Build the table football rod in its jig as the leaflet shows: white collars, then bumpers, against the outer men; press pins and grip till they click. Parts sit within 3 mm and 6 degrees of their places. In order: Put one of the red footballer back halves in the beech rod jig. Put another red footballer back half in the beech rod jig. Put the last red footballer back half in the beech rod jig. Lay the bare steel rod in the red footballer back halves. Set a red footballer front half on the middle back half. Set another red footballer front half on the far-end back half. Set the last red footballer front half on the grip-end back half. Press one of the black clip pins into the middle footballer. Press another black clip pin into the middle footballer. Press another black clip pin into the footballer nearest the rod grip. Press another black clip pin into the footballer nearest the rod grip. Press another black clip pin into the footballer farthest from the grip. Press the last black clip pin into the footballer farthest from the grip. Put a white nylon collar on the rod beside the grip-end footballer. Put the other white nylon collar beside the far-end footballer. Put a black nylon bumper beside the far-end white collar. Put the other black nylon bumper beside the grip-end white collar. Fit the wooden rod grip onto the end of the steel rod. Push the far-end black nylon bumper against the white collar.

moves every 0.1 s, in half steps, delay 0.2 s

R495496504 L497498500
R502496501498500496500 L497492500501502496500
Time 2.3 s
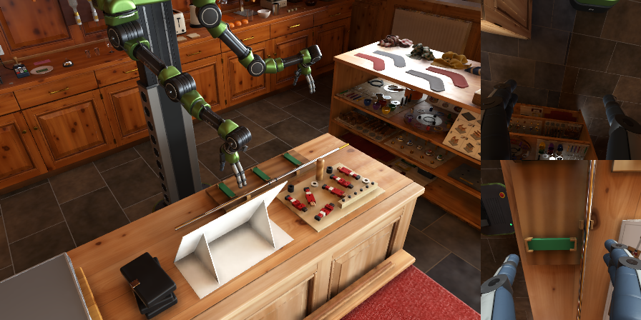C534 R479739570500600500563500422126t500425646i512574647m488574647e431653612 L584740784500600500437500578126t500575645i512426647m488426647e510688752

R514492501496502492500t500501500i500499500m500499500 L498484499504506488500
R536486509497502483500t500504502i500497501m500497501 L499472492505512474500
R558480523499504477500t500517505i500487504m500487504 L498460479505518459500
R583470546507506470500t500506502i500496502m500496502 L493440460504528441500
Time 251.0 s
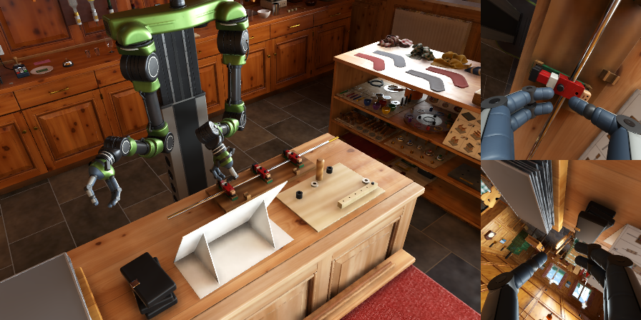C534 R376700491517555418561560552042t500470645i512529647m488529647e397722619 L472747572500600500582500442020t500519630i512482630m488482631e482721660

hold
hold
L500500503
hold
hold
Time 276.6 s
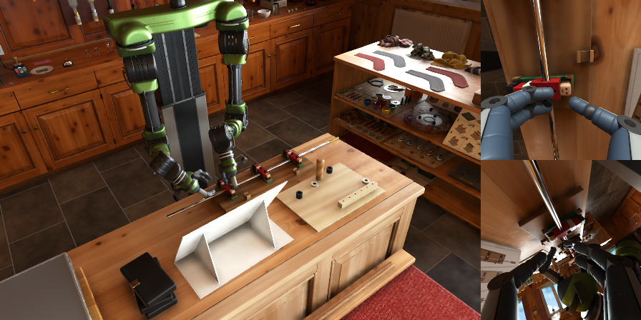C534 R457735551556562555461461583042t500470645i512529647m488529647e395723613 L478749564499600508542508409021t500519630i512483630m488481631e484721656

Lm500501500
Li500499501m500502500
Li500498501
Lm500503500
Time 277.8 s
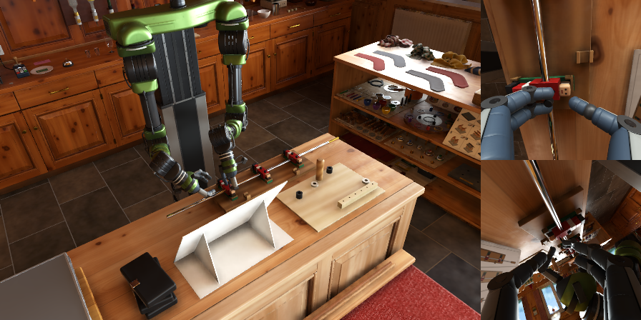C534 R457735551556562555461461583042t500470645i512529647m488529647e395723613 L478749564499600508542508410020t500519630i512482631m488482631e484721656

hold
Lm500499500
Li500501499m500498501
L502500501i500502499
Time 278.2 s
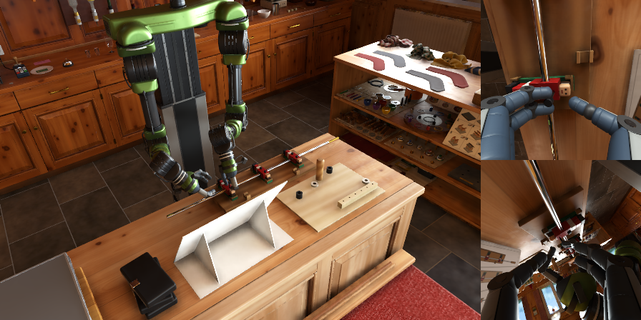C534 R457735551556562555461461583042t500470645i512529647m488529647e395723613 L478749564499600508542508410020t500519630i512480631m488484629e484721656

L502502501m500497501
L502506501i500503499m500497501
L499508502
L499510502i500503499
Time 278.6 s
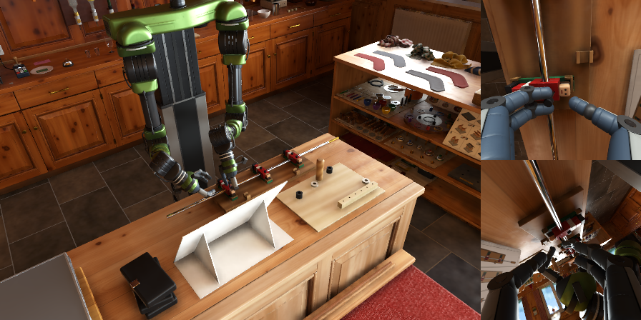C534 R457735551556562555461461583042t500470645i512529647m488529647e395723613 L478749564499600508542508410021t500519630i512480631m488484630e484721656

L499508502m500498501
L500508503m500498501
Li500502499m500498501
Li500502499m500498501
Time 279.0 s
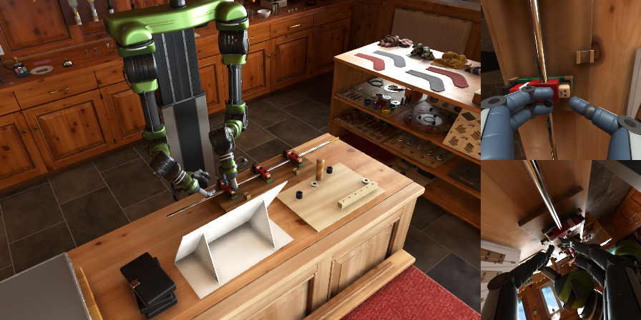C534 R457735551556562555461461583042t500470645i512529647m488529647e395723613 L478751564499600508542508410020t500519630i512482631m488482630e484721656

hold
hold
hold
hold
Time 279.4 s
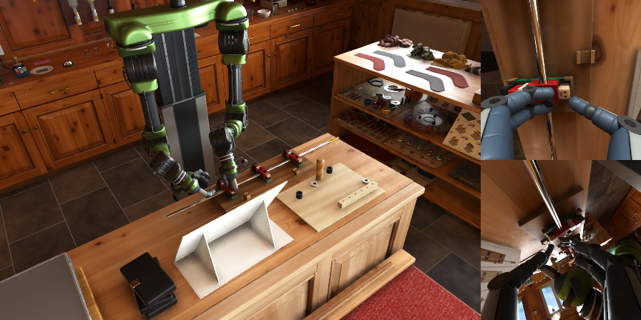C534 R457735551556562555461461583042t500470645i512529647m488529647e395723613 L478752564499600508542508410020t500519630i512483630m488481631e484721656

hold
L500504503m500500501
L500508503i500500501
L500510503
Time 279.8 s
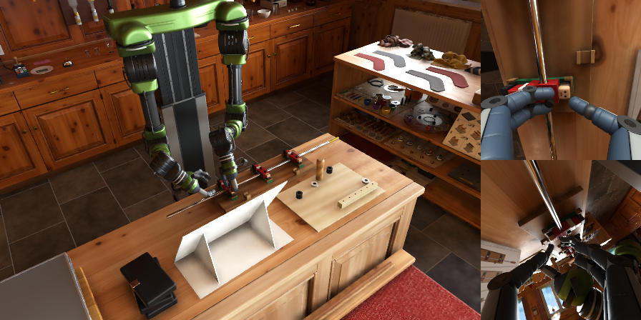C534 R457735551556562555461461583042t500470645i512529647m488529647e395723613 L478752564499600508542508410020t500519630i512483630m488481631e484721656

L500510503i500499500m500501500
L500508503i500499500
Lt500504500i500494500m500497499
L502502501t500508500i500491500m500493499
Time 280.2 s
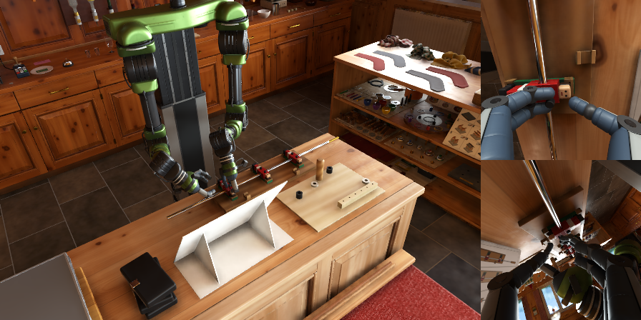C534 R457735551556562555461461583042t500470645i512529647m488529647e395723613 L478753564499600508542508410020t500519630i512483630m488481632e484721657

hold
hold
hold
hold
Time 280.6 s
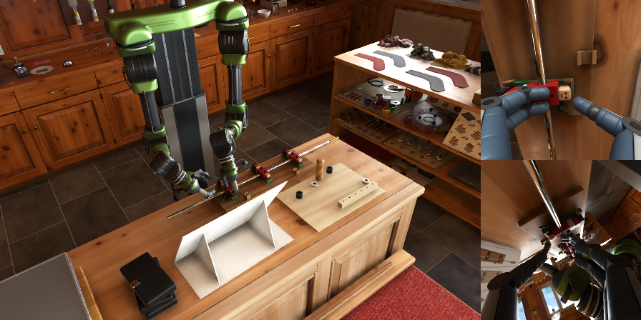C534 R457735551556562555461461583042t500470645i512529647m488529647e395723613 L478754564499600508542508410033t500526630i512476630m488476631e484721657

hold
hold
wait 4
R491494496496506499500 L499490502
R477490488490516500500 L498480499t500504500i500496500m500495500
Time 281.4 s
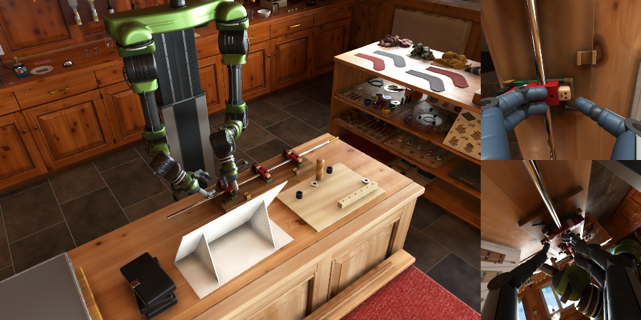C534 R457735551556562555461461583042t500470645i512529647m488529647e395723613 L478754564499600508542508410036t500527630i512474630m488474631e484721657

R455480474480530500500 L493472482500504503500t500512509i500488509m500487509
R434472461472542501500 L489470464502508504500t500520516i500484515m500484515
R407462441460556503500 L483478443502514504500t500524514i500479513m500479513
R388454427454566505500 L479490427504516505500
